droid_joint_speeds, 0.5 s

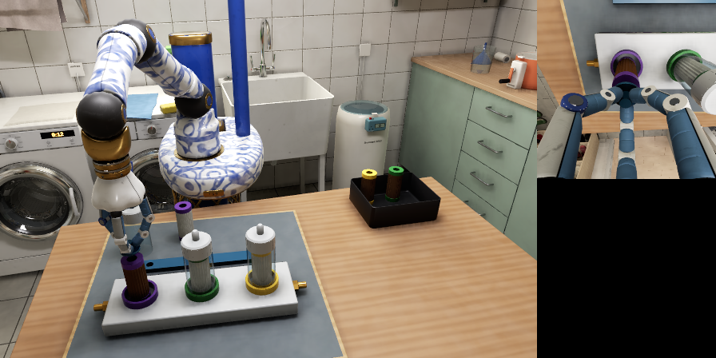R joints 27 46 29 66 -21 73 -59, 623 -117 1043, 0 -1 -100, 51 86 0, 10, tips 0 -14 146, 10 6 145, -12 7 146. Torso joints 583. Base. Camera 1278 70 1507, -88 11 -47, 13 99 -2

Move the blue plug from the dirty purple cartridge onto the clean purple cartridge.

[0.01, -0.07, 0.01, 0.04, 0.02, 0.03, 0.00, 1.00, 0.000, 0.000, 0.000, 0.000, -0.002, 0.000, 0.000, 0.000, 0.000, 0.000, 0.000, 0.000, 0.000]
